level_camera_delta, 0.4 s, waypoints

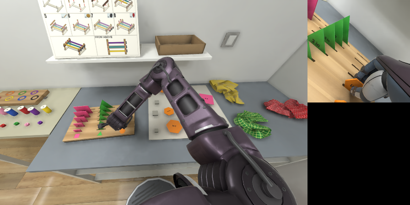R -184 516 338, -6 99 9, -13 -10 99, 0, tips 12 31 104, 19 44 105, 6 44 105, -9 35 50, -18 34 46. Base. Head -28 47. Camera 556, 0 73 68, 100 0 0

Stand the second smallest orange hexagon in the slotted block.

R499505498508500501499t500503499i500498500m500498499r500500499l500500499 B500500500 E500500
